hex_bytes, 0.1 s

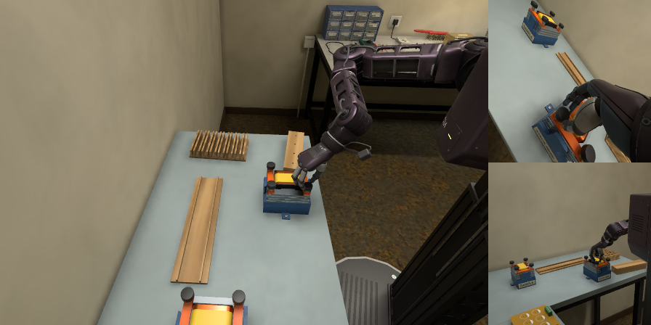R 179 537 532, -1 100 0, -96 0 -29, 22, tips 5 24 103, 21 58 105, 4 59 105, -8 36 47, -18 35 43. Base. Camera 662, 0 66 75, 100 -1 0

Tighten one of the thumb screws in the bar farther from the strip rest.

8048037B48008008007EB81A8018088008008008067F28007FA7FD8188007F3816800800800
